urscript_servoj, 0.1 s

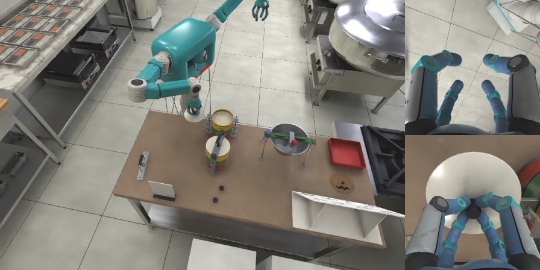R joints 84 90 -81 135 98 -78 82, 325 -320 150, 1 0 -100, 94 -33 1, 14, tips 0 -13 123, 15 0 122, 0 14 122, -13 0 123. L joints 134 90 -92 100 -51 115 -47, 327 367 448, 0 0 -100, 1 -100 0, 42, tips 0 28 123, 28 0 123, 0 -28 123, -28 0 123. Torso joints 506. Base. Camera 916 -1037 1201, -35 47 -81, 80 60 0
servoj([1.4651, 1.5635, -1.4062, 2.3553, 1.7175, -1.3669, 1.4251]) # right
rq_move(227) # right
set_thumb([0.000, -0.013, 0.123]) # right
set_index([0.015, 0.000, 0.122]) # right
set_middle([0.000, 0.014, 0.122]) # right
set_ring([-0.013, 0.000, 0.123]) # right
servoj([2.3462, 1.5645, -1.6033, 1.7444, -0.8967, 2.0136, -0.8116]) # left
rq_move(170) # left
set_thumb([0.000, 0.028, 0.123]) # left
set_index([0.028, 0.000, 0.123]) # left
set_middle([0.000, -0.028, 0.123]) # left
set_ring([-0.028, 0.000, 0.123]) # left
set_torso([0.506])
set_base([0.000, 0.000, 0.0000])

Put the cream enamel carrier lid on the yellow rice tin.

servoj([1.5951, 1.5831, -1.3739, 2.3065, 1.8633, -1.4647, 1.3841]) # right
rq_move(254) # right
set_thumb([0.000, 0.003, 0.114]) # right
set_index([-0.008, 0.000, 0.108]) # right
set_middle([0.000, -0.008, 0.109]) # right
set_ring([0.011, 0.000, 0.107]) # right
servoj([2.3451, 1.5654, -1.6037, 1.7467, -0.8972, 2.0114, -0.8114]) # left
set_thumb([0.000, 0.027, 0.123]) # left
set_index([0.027, 0.000, 0.123]) # left
set_middle([0.000, -0.027, 0.123]) # left
set_ring([-0.027, 0.000, 0.123]) # left
set_base([0.000, 0.000, 0.0001])
